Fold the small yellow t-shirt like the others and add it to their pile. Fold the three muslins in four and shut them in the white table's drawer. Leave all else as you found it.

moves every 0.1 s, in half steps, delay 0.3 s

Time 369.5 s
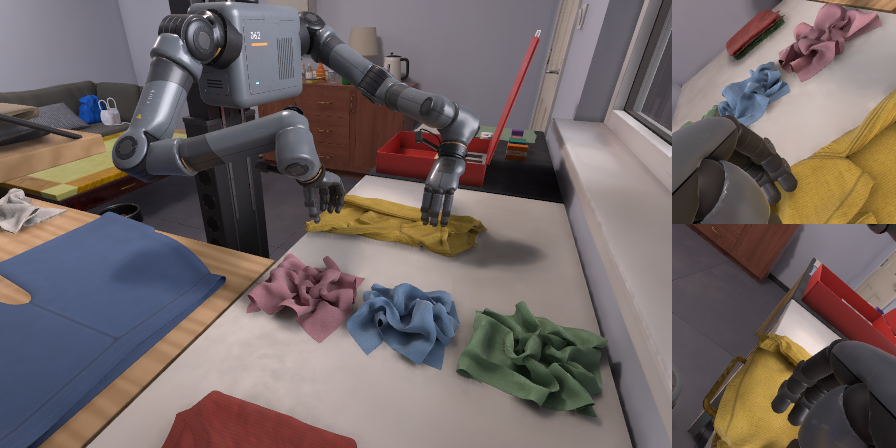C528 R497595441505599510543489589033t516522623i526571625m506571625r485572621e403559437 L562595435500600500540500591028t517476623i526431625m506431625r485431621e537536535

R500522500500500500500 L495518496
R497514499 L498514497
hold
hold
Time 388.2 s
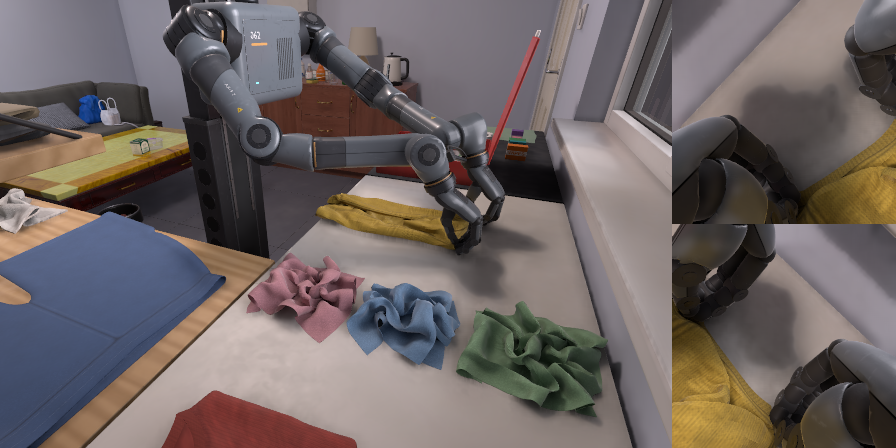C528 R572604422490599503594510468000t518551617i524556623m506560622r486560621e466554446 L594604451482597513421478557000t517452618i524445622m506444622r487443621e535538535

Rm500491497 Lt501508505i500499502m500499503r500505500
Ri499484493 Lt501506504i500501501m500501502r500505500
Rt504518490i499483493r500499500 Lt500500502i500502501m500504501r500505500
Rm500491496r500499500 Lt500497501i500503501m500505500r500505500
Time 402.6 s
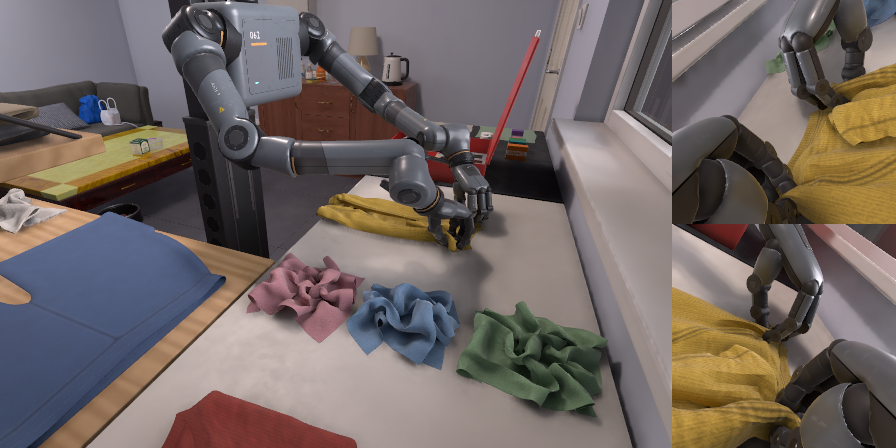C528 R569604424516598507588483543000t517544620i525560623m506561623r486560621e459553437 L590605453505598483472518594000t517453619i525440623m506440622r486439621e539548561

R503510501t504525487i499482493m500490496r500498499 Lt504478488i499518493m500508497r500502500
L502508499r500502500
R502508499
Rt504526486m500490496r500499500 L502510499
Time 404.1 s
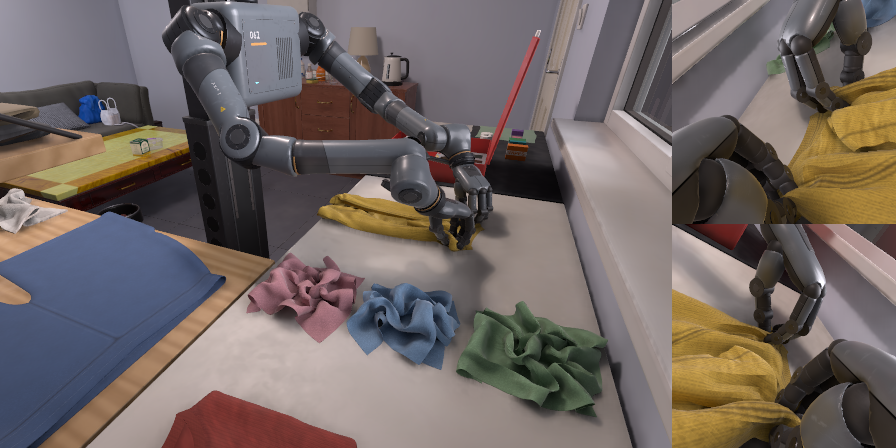C528 R569604424516598507588483543000t517544620i525559624m506561624r487556621e459553437 L590605453505598482472518594000t517453620i525440624m506441624r487444621e539547561

R492476502496502489500 L490464506497498490500t505475486i498521491
R492474502494504487500m500489496 L488462507496496489500
R492478502496504489500 L490462506496496489500
R489478502496502489500r500499500 L485468507496498489500r500501500
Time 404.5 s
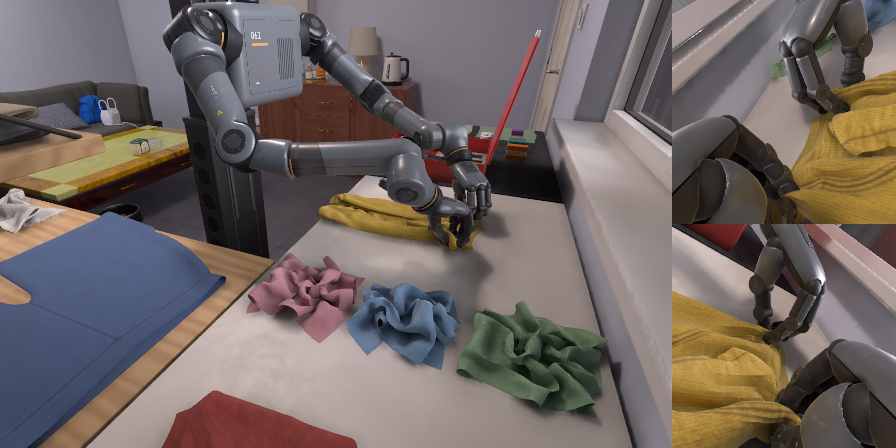C528 R569602424521598505588479543000t517544620i525559624m506561624r487556621e454556437 L589601453510598481472521594000t517453620i525440624m506441624r487445621e539549565

R485478502494502487500i498481492 L478472506496498489500
R481480504496504486500 L475472508493496488500
R481478504497504488500 L471472510493496488500
R480480502496502489500 L471472510494496487500
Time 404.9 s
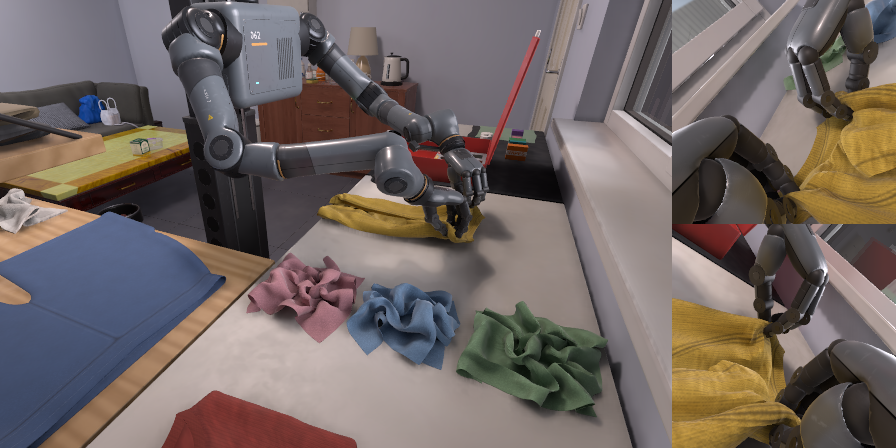C528 R567596424530595501587473542000t517544620i525559624m506561624r487556621e447559437 L587593455519596478472527592000t517453620i525440624m506441624r487446621e536553571

R481480504494502487500 L474472507494496487500
R481480504496504486500 L472474508494496490500
R481480504496504486500 L472474508494498490500
R480482505496504489500 L475476508494498487500
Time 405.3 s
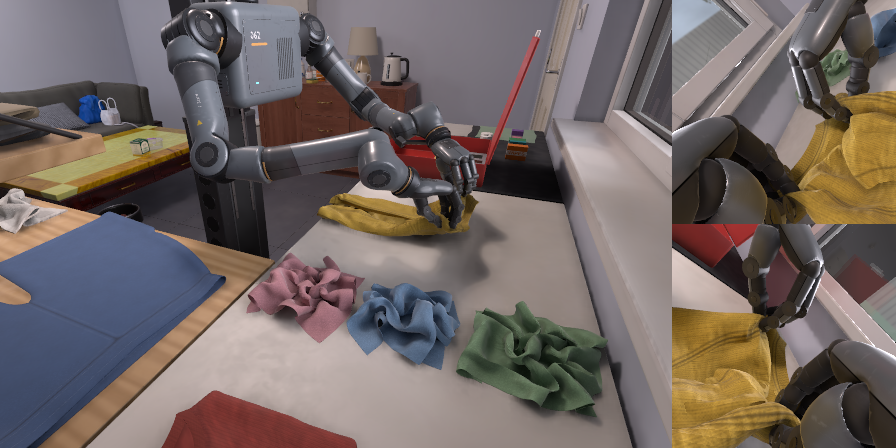C528 R563592425539592497585466541000t517544620i525559624m506561624r487555621e439562439 L581587457529592474473534590000t517453620i525440625m506441624r487446621e530558575

R483486506496502489500 L477484509494496487500
R484490505497502488500t505526486 L481492507494496490500
R484492505497502488500 L481494504494498490500
R484492505497502488500 L480492505494498490500
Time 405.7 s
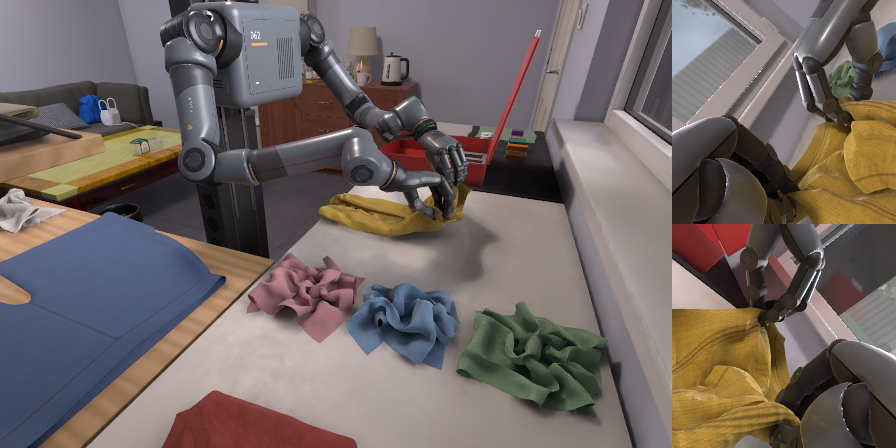C528 R559587426547588492582459540000t517544620i525559624m506561625r487555621e432565441 L575581458538588471474540588000t517453620i525440625m506441624r487446621e525562578

R484492505496504489500 L479492508494498490500
R488492503498504492500 L485494507496498493500
R495496503 L495496503498498497500
hold
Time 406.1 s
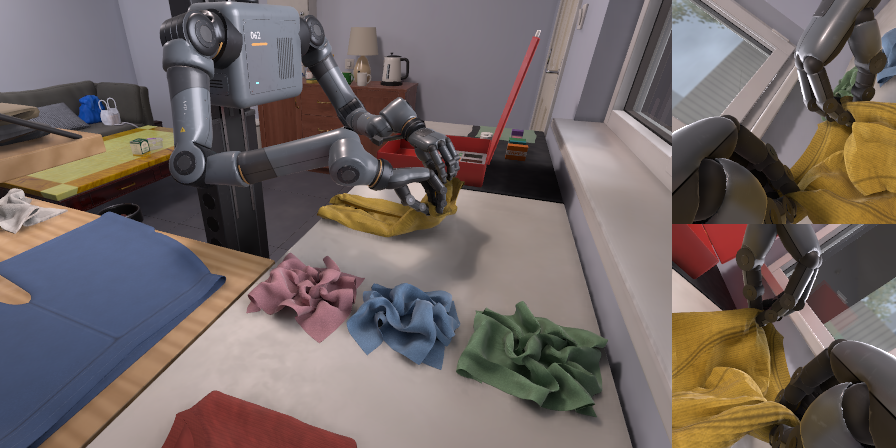C528 R556585427555583489579453539000t517544620i525559624m506561625r487555621e426567444 L571579459545583467475547585000t516453620i525440625m506441624r487446621e518566580

hold
hold
hold
hold
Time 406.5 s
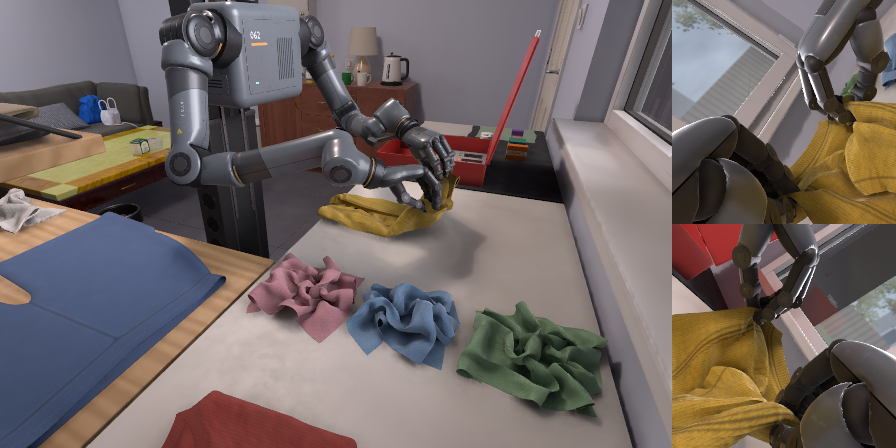C528 R555585427557581488578451539000t517544620i525559624m506561625r487555621e425568445 L570579460547582467476548584000t516453620i525440625m506441624r487446621e516567580

hold
B496500500
B484500500
L497498502 B469500500
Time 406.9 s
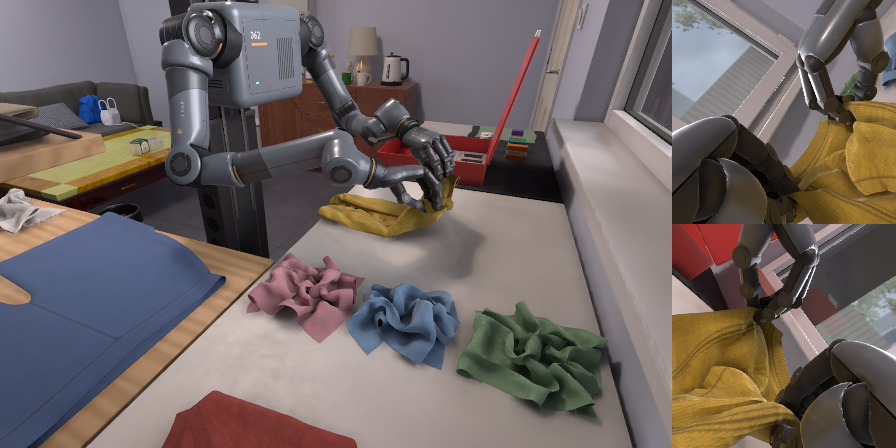C528 R555585427557581488578451539000t517544620i525559624m506561625r487555621e425568445 L570579460547582467476548584000t516453620i525440625m506441624r487446621e517567580

R491494505499500498500 B456500500
B448500500
B446500500
B451500500
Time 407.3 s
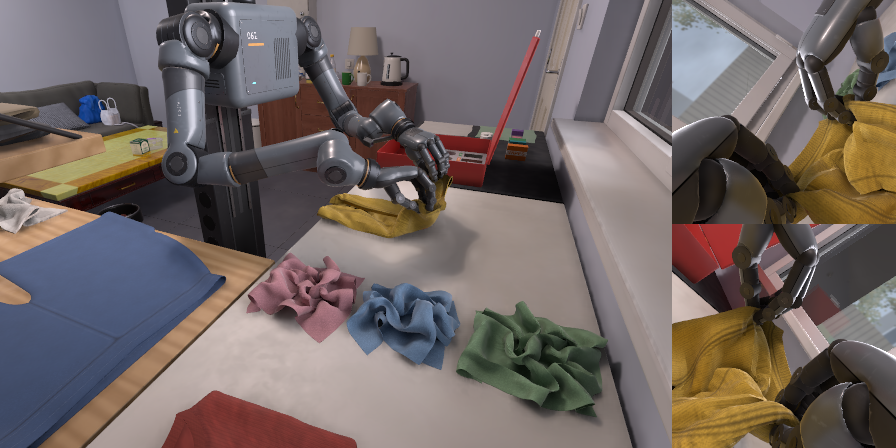C528 R548586432557582488578451539000t517544620i525559624m506561625r487555621e414568451 L563579464547582467476548584000t516453620i525440625m506441624r487446621e506567587

B462500500
B476500500
hold
hold
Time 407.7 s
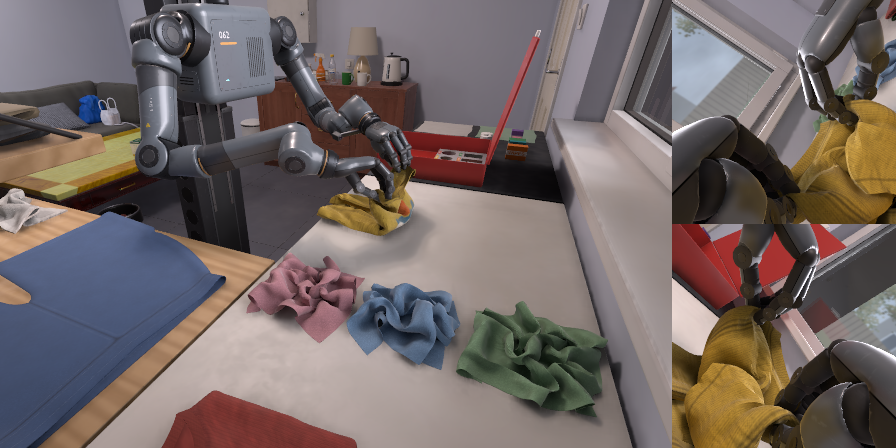C528 R528584444557581487578451539000t517544620i525559624m506561625r487555621e396568462 L542578477548581467476549584000t516453620i525440625m506441624r487446621e488567598

hold
hold
hold
hold
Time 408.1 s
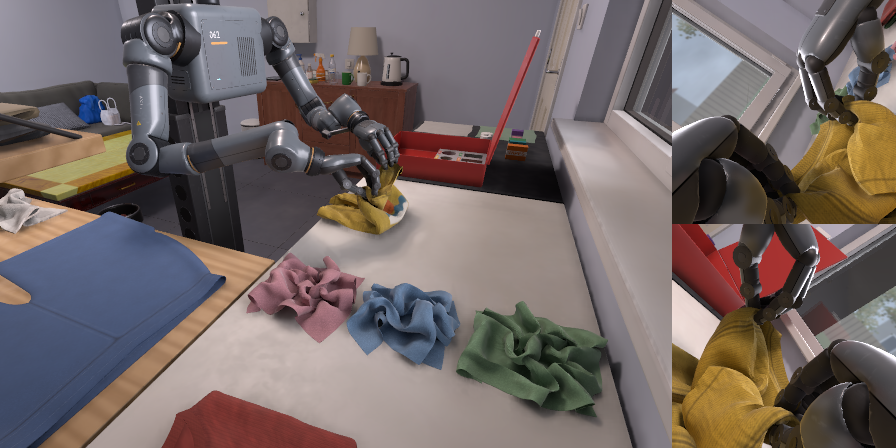C528 R525585446557581488578451539000t517544620i525559624m506561625r487555621e394568463 L540579478547582467476548584000t516453620i525440625m506441624r487446621e486567599

hold
hold
hold
hold
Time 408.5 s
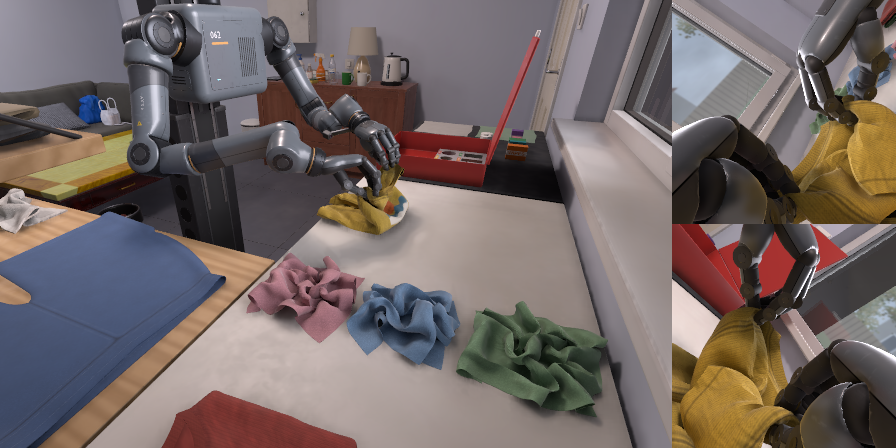C528 R525585446557581488578451539000t517544620i525559624m506561625r487555621e394568463 L539578478547581467476548584000t516453620i525440625m506441624r487446621e486567599

hold
hold
R496498500496500493500 L494500501498500492500
R489496502493498488500 L486498504494502487500
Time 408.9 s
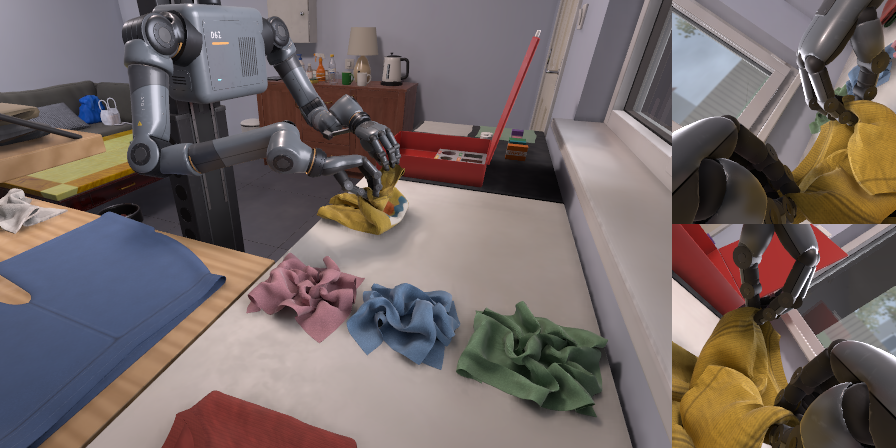C528 R525585446557581488578451539000t517544620i525559624m506561625r487555621e394568463 L540579478547582467476548584000t516453620i525440625m506441624r487446621e486567599

R488496503492498484500m500488495 L481496507492502484500
R488496503492498484500 L481496507494502483500
R489498502493498485500 L484500505494502483500
R490498503493498485500 L484500505494502483500
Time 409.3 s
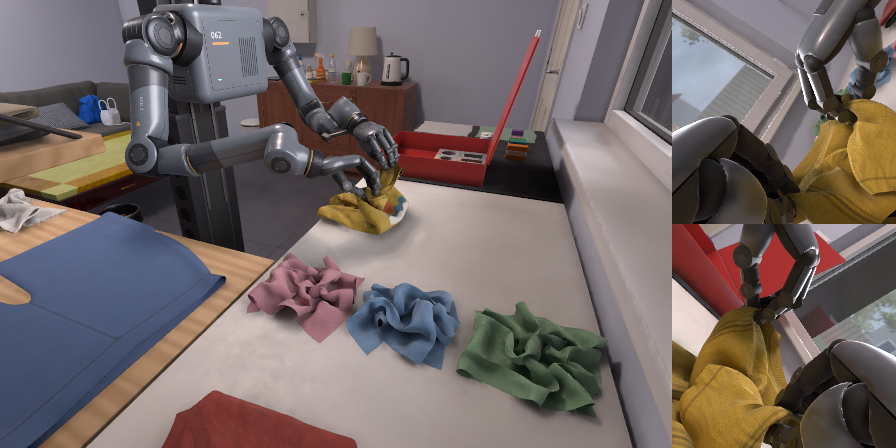C528 R524584446562577485575448541000t517544620i525559624m506561625r487555621e390568464 L538578479552577464480552583000t516453620i525440625m506441624r487446621e481569600

R490498503491498485500 L484500505495502484500
R488498503491498485500 L483498506492502484500
R487500501492498484500e474486483 L483500506491500482500
R486500504491498482500e475480473 L480504505494500483500
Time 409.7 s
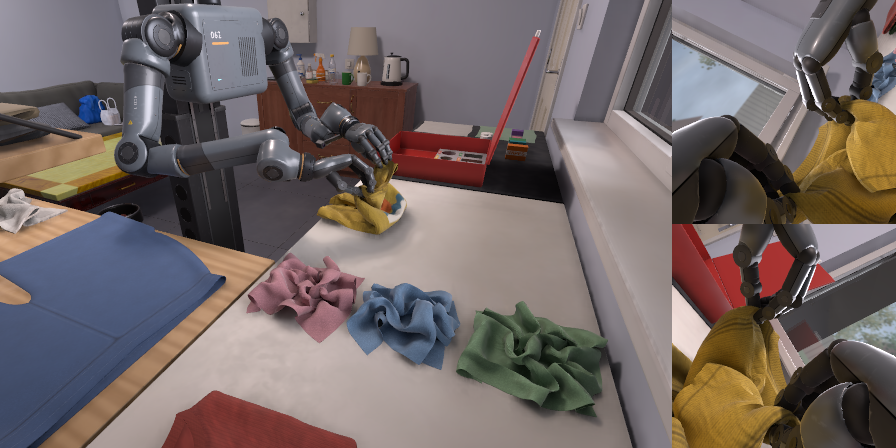C528 R522583447571568482567442546000t517544620i525560624m506561625r487555621e385567462 L534578480561568460489558581000t516452620i525440625m506441624r487446621e472572601

R487500506492498484500e475470459 L481504507494500483500
R488502503493500485500e481464453 L484504508494500483500
R488502500492500486500e486490492 L484504505494502483500
R489500502492500486500 L483506506494502483500
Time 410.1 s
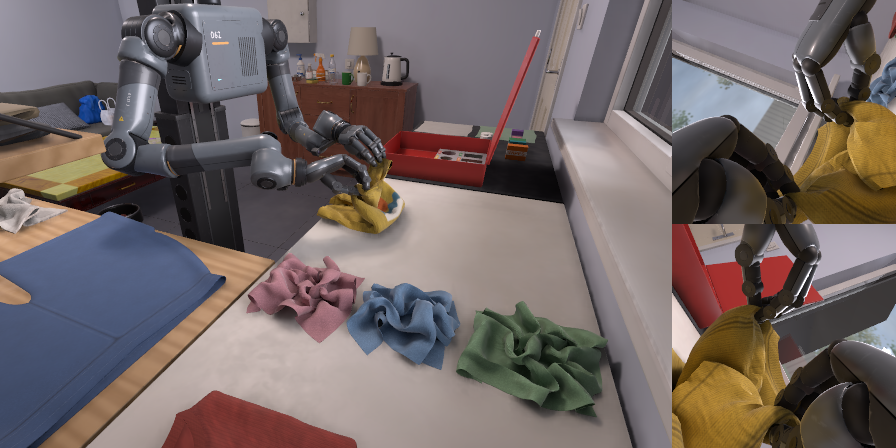C528 R519583447579557479559437551000t517544620i525560624m506561625r487555621e379562456 L530577481569558456497563578000t516452620i525440625m506441624r487446621e456576599

R491498505494500487500 L485506507494500487500
hold
hold
hold
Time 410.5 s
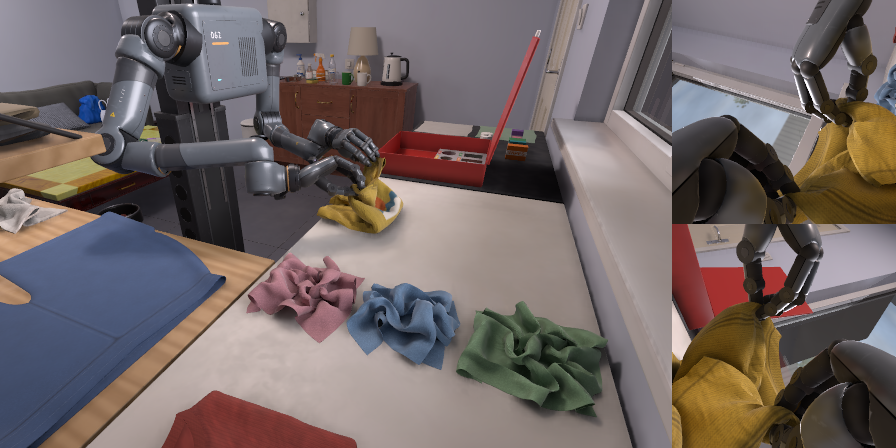C528 R517583448585547476552434554000t517544620i525560624m506561625r487555621e377566463 L527578482575546453506566575000t516452620i525440625m506441624r487446621e434574588

hold
hold
hold
R498498501
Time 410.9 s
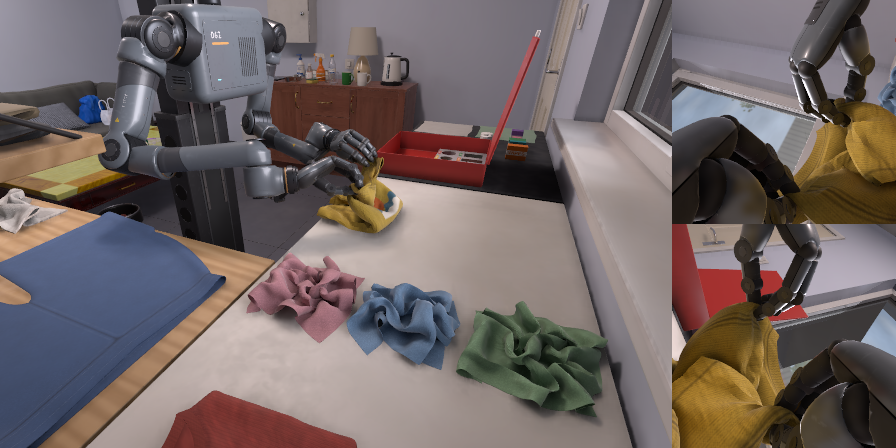C528 R517583448586545476551434555000t517545620i525560624m506561625r487555621e377566463 L526578482576545453507567574000t516452620i525440625m506441624r487446621e434574587

hold
hold
L498498501
hold
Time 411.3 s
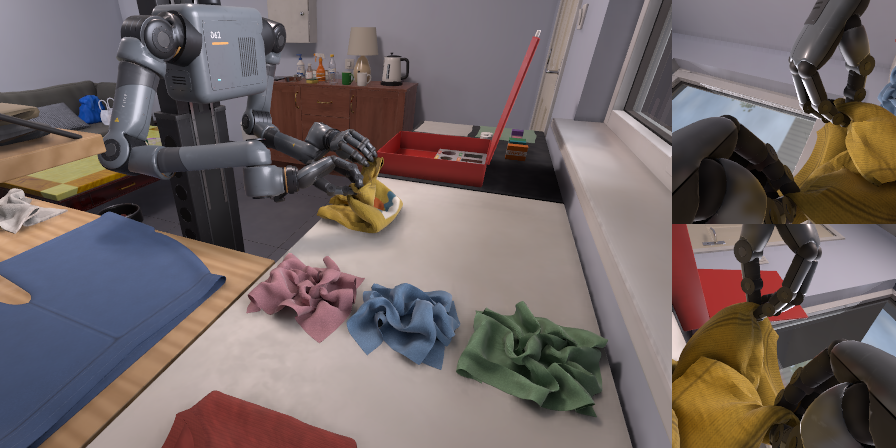C528 R517582448586545476551434555000t517545620i525560624m506561625r487555621e377566463 L526578482576545453507567574000t516452620i525440625m506441624r487446621e434574587

R500500500
hold
hold
hold
hold
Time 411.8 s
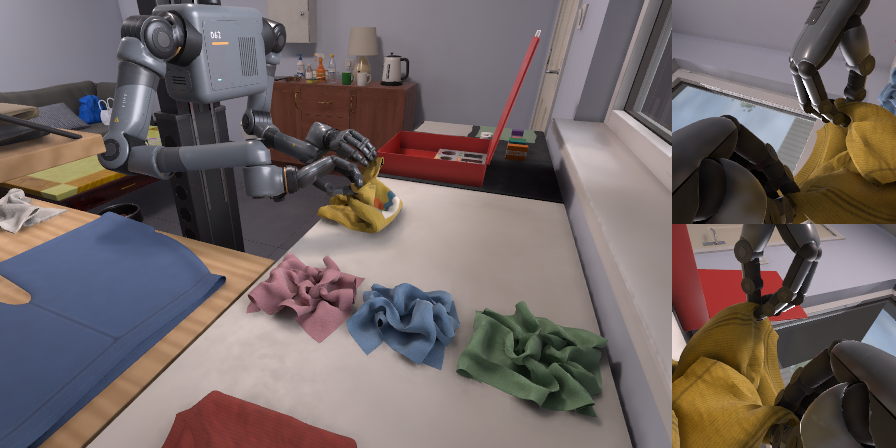C528 R517582448586545476551434555000t517545620i525560624m506561625r487555621e377566463 L526578482576545453507567574000t516452620i525440625m506441624r487446621e434574588

hold
hold
L500500500
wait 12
Le508502509
hold
Le508502509
hold
hold
hold
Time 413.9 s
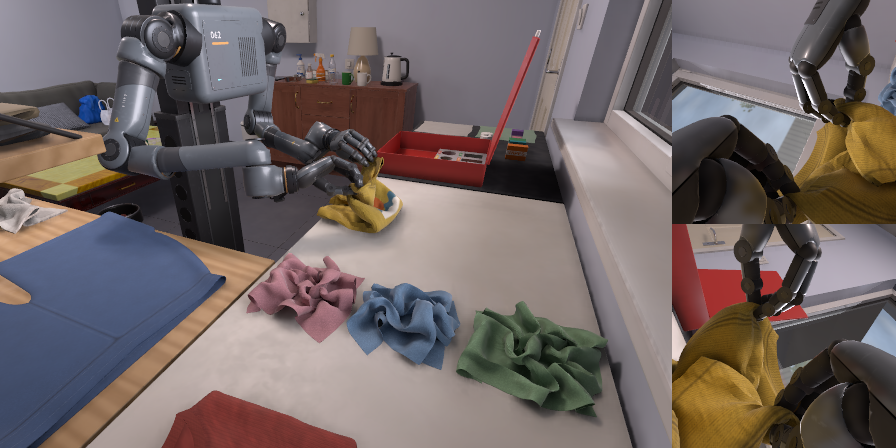C528 R517582448586545476551434555000t517545620i525560624m506561625r487555621e377566463 L526578482576545453507567574000t516452620i525440625m506441624r487446621e435574589

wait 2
Le489498497
Le485496495
Le480496491
R498502501498500497500 L498502501501498497500e476494491
R497504502498500492500 L495506503498498492500e474494495
R493506504497502490500 L492510502495498491500e483498506
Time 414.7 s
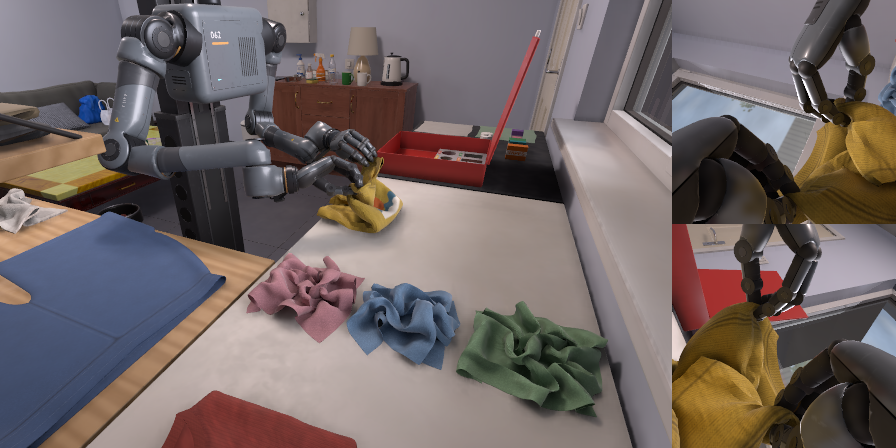C528 R517582448586545476551434555000t517545620i525560624m506561625r487555621e377566463 L526578482576545453507567574000t516452620i525440625m506441624r487446621e435575589

R493508504497502490500 L488512500495500491500e487500510
R495508503497502490500 L486512499496500489500e492498510
R495508503497502490500 L489512502496498489500e493498509
R493508504497502490500 L492512502497498490500e498500508
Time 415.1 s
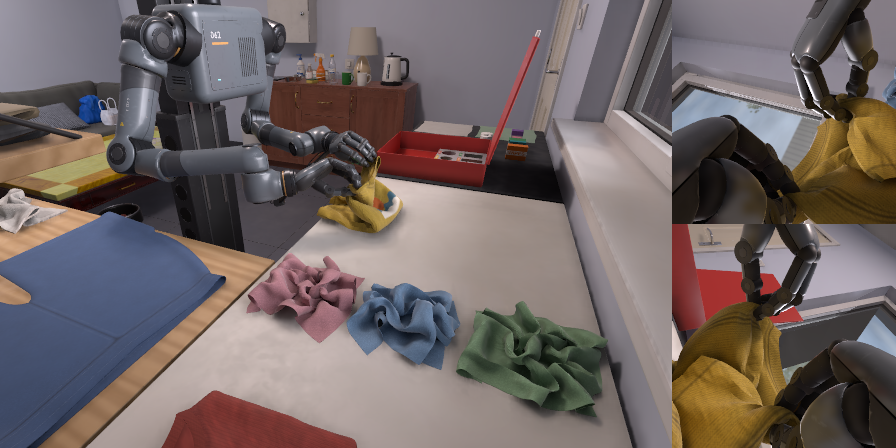C528 R515583449588539474547432556000t517545620i525560624m506561625r487555621e378570473 L525579483579539452510569572000t516452620i525440625m506441624r487446621e432574589

R495506503497502490500 L493510504497498490500e501500509
R495506503497502490500 L493510504495498491500e502500508
R494508506497502490500 L492510502495498491500e505502509
R495508503497502490500 L494510501495498491500e508502509
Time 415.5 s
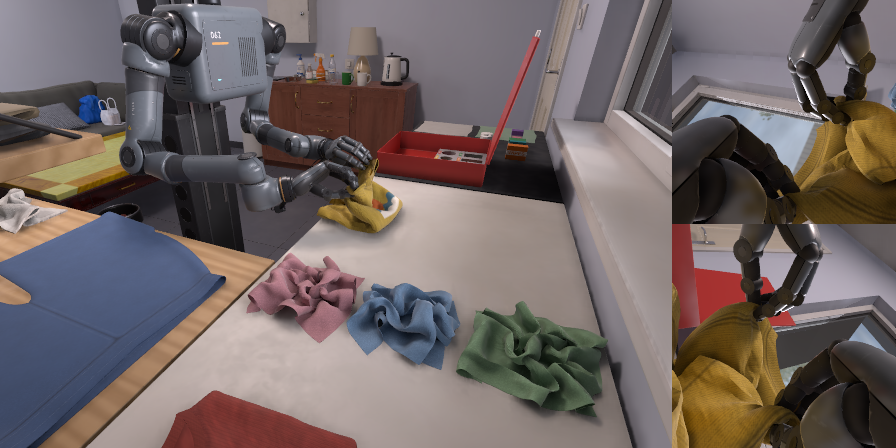C528 R514585449591531471542430558000t517545620i525560624m506561625r487555621e380573482 L523582483582531452514570570000t516452620i525440625m506441624r487446621e431574591

R495508503498500492500 L494510501496498493500e507502508
R495506503499500494500 L494512501497498495500
R495506503499500494500 L494510501497498495500
R495508503499500494500 L494510501497500495500
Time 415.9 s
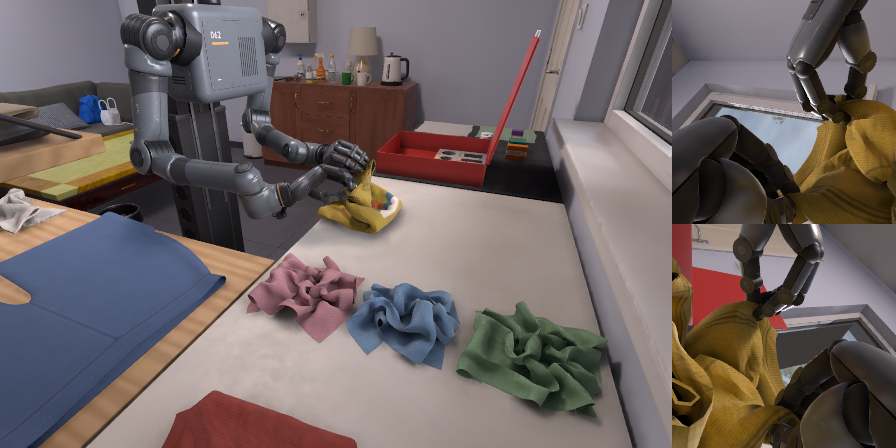C528 R513586450592524470538429559000t517545620i525560624m506561625r487555621e382575488 L522584484585524453517572568000t516452620i525440625m506441624r487446621e432574593

R495508503500502496500 L494512501497500495500
R495506503500502496500r500499500 L495510503497498495500
R495506503499500494500 L495510503497498495500
R495506503499500494500 L494510501
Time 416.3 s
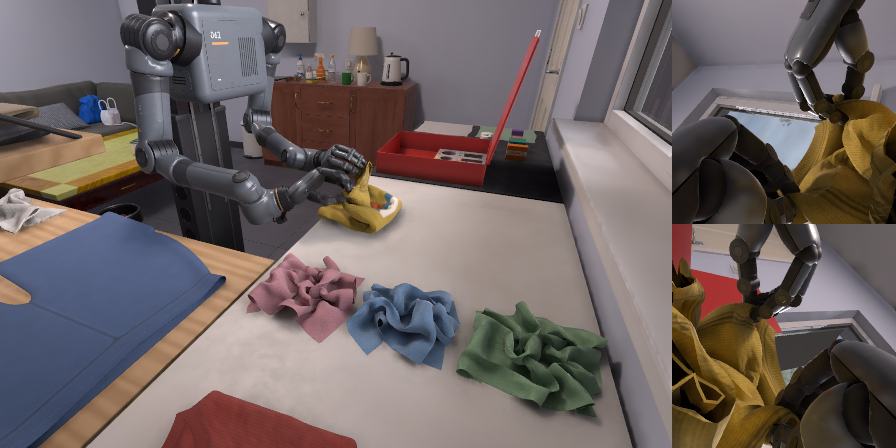C528 R512588450593520469535427559000t517545620i525560624m506561625r487555621e383575491 L521586484586520453520573566000t516452620i525440625m506441624r487446621e433574594

R497506502500502496500 L494510501498500497500
R495506503500502496500 L495510503497498495500
R495506503499500494500t505526486 L497510502497498495500
R495506503499500494500 L496510500497498495500
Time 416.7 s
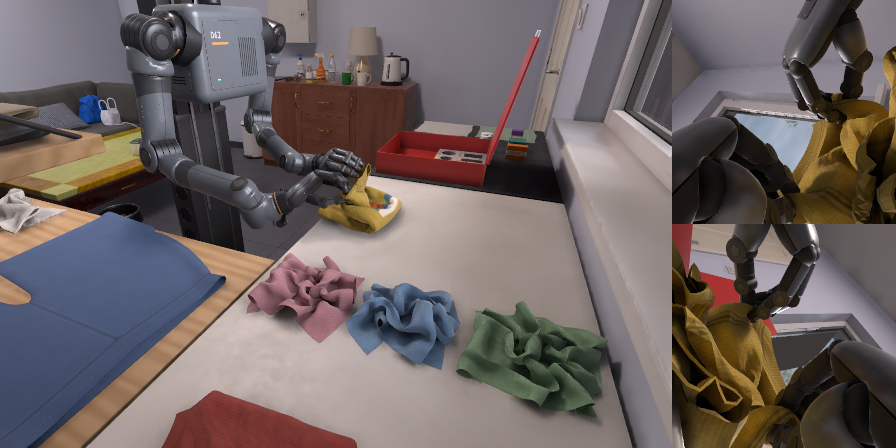C528 R511589451593516468533427559000t517545620i525560624m506562625r487554621e385576494 L519588485587516453521573565000t516452620i525440625m506441624r487446621e434574594

R497506502499502494500 L494510501497500495500
R495506503 L494510501497500495500
R498504504498500497500i498480492 L497508502
hold
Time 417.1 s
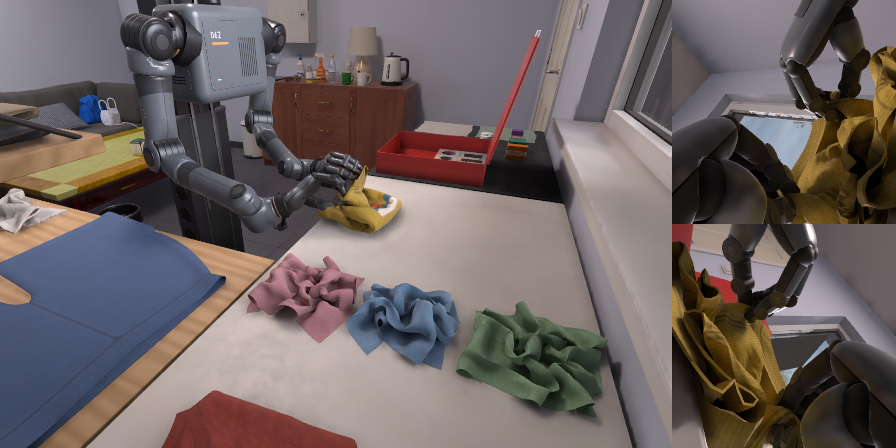C528 R510590451594511467530426560000t517545620i525560624m506562625r487554621e386576497 L518590485588511454524574563000t516452620i525440625m506441624r487446621e435574594

R500500500
hold
Ri498479491
hold
